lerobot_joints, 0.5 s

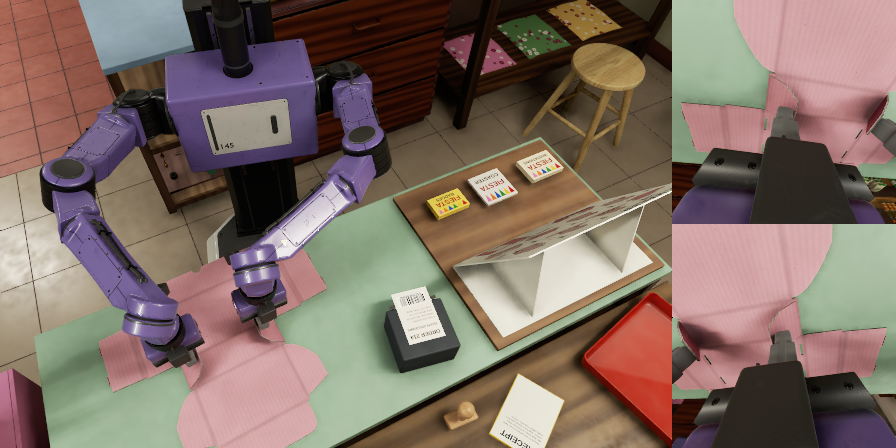R joints 108 27 68 62 -34 -102 46, 628 -188 54, -2 6 -100, 29 -96 -6, 0. L joints 104 3 78 58 -39 -102 102, 580 -35 57, 2 -6 -100, 29 -96 7, 0. Torso joints 566. Base. Camera 1046 29 1031, -57 11 -82, 20 98 -1
{"right_j1.pos": 108.4, "right_j2.pos": 26.6, "right_j3.pos": 67.6, "right_j4.pos": 62.1, "right_j5.pos": -33.6, "right_j6.pos": -102.4, "right_j7.pos": 46.3, "right_grip.pos": 0, "left_j1.pos": 104.0, "left_j2.pos": 2.8, "left_j3.pos": 78.3, "left_j4.pos": 58.0, "left_j5.pos": -39.3, "left_j6.pos": -102.1, "left_j7.pos": 101.9, "left_grip.pos": 0, "t1.pos": 566.4, "forward.pos": 0.0, "left.pos": 0.0, "turn_left.pos": 0.0}

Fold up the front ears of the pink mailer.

{"right_j1.pos": 118.8, "right_j2.pos": 46.2, "right_j3.pos": 64.8, "right_j4.pos": 83.5, "right_j5.pos": -36.0, "right_j6.pos": -107.4, "right_j7.pos": 50.1, "right_grip.pos": 0, "left_j1.pos": 114.9, "left_j2.pos": 18.4, "left_j3.pos": 76.9, "left_j4.pos": 90.7, "left_j5.pos": -34.5, "left_j6.pos": -102.5, "left_j7.pos": 117.2, "left_grip.pos": 0, "t1.pos": 566.1, "forward.pos": -0.2, "left.pos": 0.0, "turn_left.pos": 0.0}
